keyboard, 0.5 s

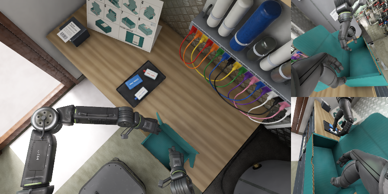R 128 968 -77, 3 100 5, -3 -5 100, 38, tips 13 14 105, 20 65 106, 5 65 105, -8 33 56, -18 33 50. L 35 938 45, 16 98 -6, -95 17 26, 18, tips 13 -24 104, 20 -54 105, 6 -54 105, -8 -34 55, -18 -33 50. Base. Camera 1059, 0 98 22, 100 0 0

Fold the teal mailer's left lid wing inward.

R> f59 w1 L> a38 f5 w58 k3 e18 l7
